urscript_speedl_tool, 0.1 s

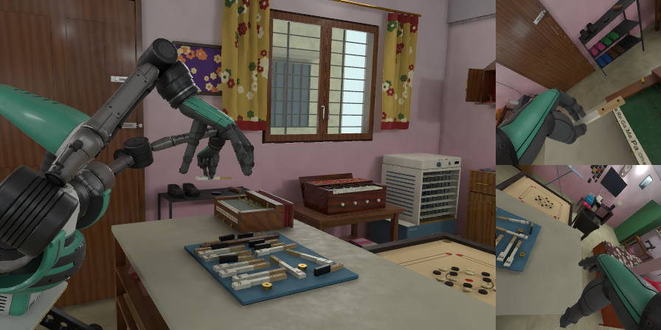R -60 107 744, 0 100 0, 99 0 11, 96, tips 15 -12 123, 21 106 124, 4 106 125, -13 107 122, -28 104 102. L -152 266 1630, -4 100 -3, 55 0 -84, 10, tips 15 -33 124, 24 -57 126, 6 -59 125, -10 -41 60, -22 -41 54. Base. Camera 466, 0 13 99, 100 -2 0

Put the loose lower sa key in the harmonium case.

speedl(in_tool([0.000, 0.000, 0.000, 0.00, 0.00, 0.00]), a=5) # right
rq_move(0) # right
set_thumb([0.000, 0.000, 0.000]) # right
set_index([0.000, 0.000, 0.000]) # right
set_middle([0.000, 0.000, 0.000]) # right
set_ring([0.000, 0.000, 0.000]) # right
set_little([0.000, 0.000, 0.000]) # right
speedl(in_tool([0.000, 0.000, 0.000, 0.00, 0.00, 0.00]), a=5) # left
rq_move(255) # left
set_thumb([0.000, 0.000, 0.000]) # left
set_index([0.000, 0.000, 0.000]) # left
set_middle([0.000, 0.000, 0.000]) # left
set_ring([0.000, 0.000, 0.000]) # left
set_little([0.000, 0.000, 0.000]) # left
set_base([-0.053, 0.212, -0.23])
